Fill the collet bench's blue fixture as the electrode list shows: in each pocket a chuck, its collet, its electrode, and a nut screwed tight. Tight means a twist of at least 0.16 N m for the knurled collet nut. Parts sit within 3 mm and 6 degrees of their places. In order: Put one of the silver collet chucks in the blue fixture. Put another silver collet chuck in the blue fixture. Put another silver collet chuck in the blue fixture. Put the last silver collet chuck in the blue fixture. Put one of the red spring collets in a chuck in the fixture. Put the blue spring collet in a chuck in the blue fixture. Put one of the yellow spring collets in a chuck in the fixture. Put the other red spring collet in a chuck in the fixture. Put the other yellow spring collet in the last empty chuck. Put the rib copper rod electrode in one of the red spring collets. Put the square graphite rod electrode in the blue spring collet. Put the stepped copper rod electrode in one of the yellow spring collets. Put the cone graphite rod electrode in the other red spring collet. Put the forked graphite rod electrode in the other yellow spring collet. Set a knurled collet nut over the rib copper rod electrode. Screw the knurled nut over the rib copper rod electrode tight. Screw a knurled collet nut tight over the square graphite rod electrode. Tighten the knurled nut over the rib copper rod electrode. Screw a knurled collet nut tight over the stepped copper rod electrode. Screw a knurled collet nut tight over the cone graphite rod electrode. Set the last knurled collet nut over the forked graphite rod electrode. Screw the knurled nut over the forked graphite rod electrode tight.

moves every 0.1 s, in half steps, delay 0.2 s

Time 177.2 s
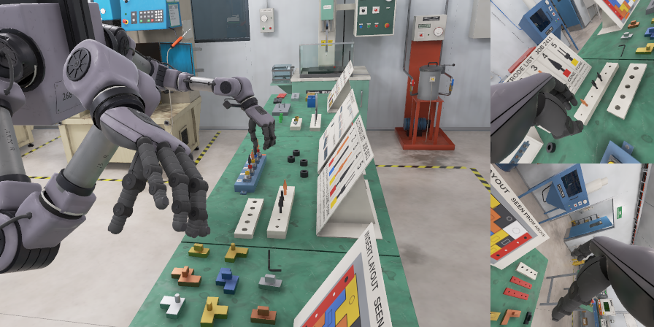C522 R475556346491582443589481459096t515488623i526605624m505606625r484606622l460602603e408583384 L511618577500600497423501563031t515476624i522431626m505431626r489460566l473462560e415568616

L538532402503484500500
L535542405503482500500
L528552418503482500500
L524562431503484500500
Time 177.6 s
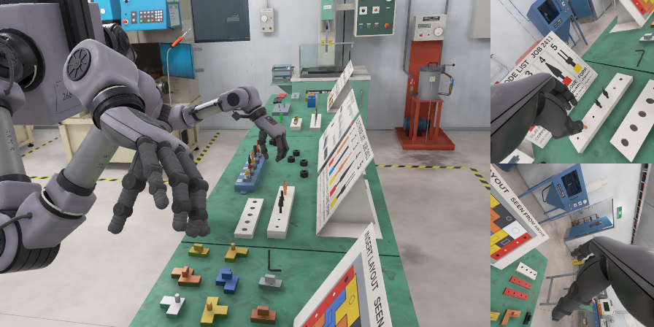C522 R475556346491582443589481459096t515488623i526605624m505606625r484606622l460602603e408583384 L520623556500600498415501552031t515476624i522431626m505431626r489460566l473462560e423596582

L517566452503484500500
L508560472503484500500
L501546487503486500500
L500532494503490500500
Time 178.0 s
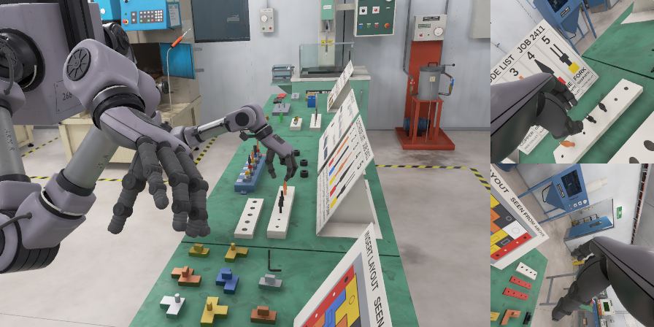C522 R475556346491582443589481459096t515488623i526605624m505606625r484606622l460602603e408583384 L524636545500600499409500541031t515476624i522431626m505431626r489460566l473462560e424603560

L500518500503494500500
L500508500
hold
hold
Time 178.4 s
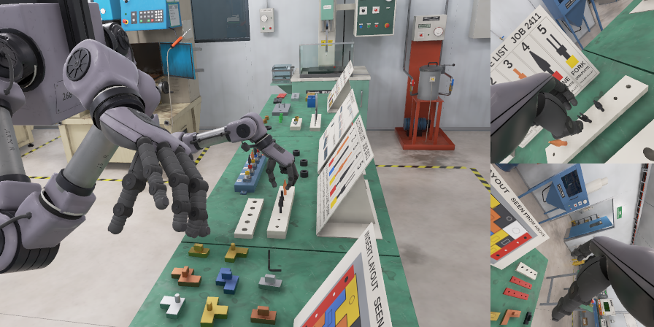C522 R475556346492582443589481459096t515488623i526605624m505606625r484606622l460602603e408583384 L524640544500600501407499536031t515476624i522431626m505431626r489460566l473462560e423603557

hold
L500510500
L500520500499500499500
L500532500
L501538501t500498500i500502500m500502500
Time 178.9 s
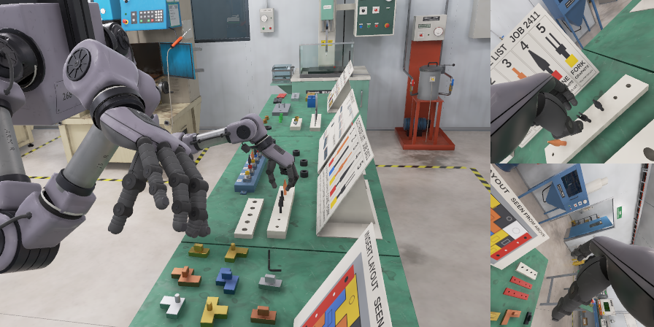C522 R475556346492582443589481459096t515488623i526605624m505606625r484606622l460602603e408583384 L524642544500600500407500536031t515476624i522431626m505431626r489460566l473462560e422604556

L501536499t500495500i499506500m500506500
L501530499t500495500
L500522500t500495500i499506500m500506500
L500514500499500501500t500495500i499506500m500506500
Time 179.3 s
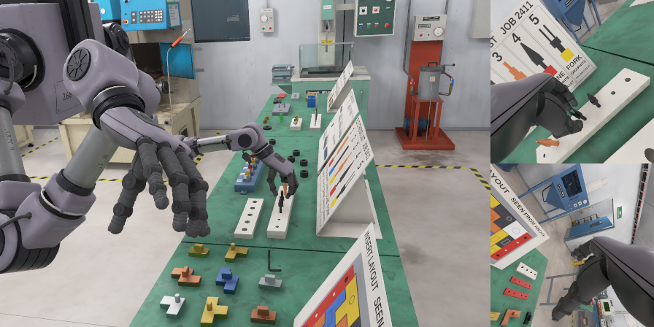C522 R475556346492582443589481459096t515488623i526605624m505606625r484606622l460602603e408583384 L524650544500600500407500536022t515473624i522435626m505435626r489460566l473462560e422604556

L500506500t500496500i499506500m500506500
L500502500t500495500i499506500m500506500
Lt500495500i499506500m500506500
Lt500497500m500506500
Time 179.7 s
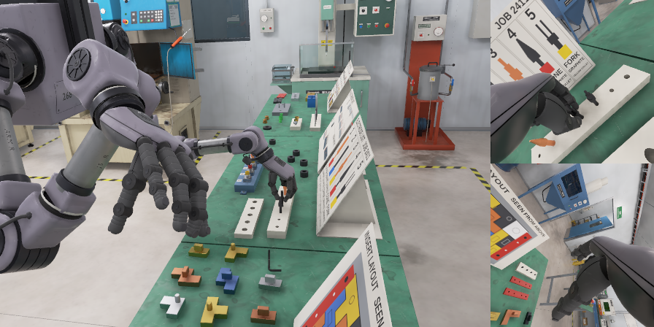C522 R475556346492582443589481459096t515488623i526605624m505606625r484606622l460602603e408583384 L524652544500600500407500536011t515468625i521442626m505442626r489460566l473462560e422604556

Lt500498499i500503499m500504499
Lt501493498i500505498m500502498l500500499
Lt501486496i499507497m500503497r500500497l500500497
Lt501487496i500506498
